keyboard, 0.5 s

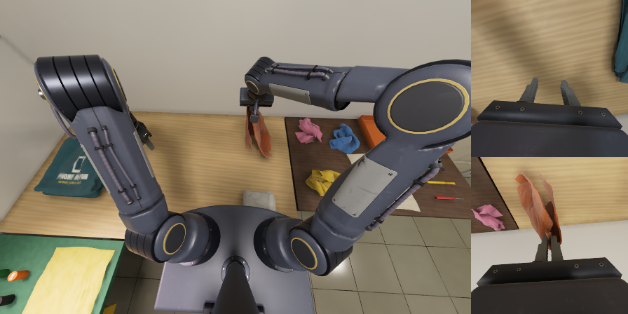R 73 457 485, 3 90 44, -100 0 5, 6. L -404 603 403, 0 100 0, -92 0 38, 46. Base. Head 3 60. Camera 1545, 0 87 49, 100 0 0

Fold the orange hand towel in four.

R> a31 r70 s1 i11
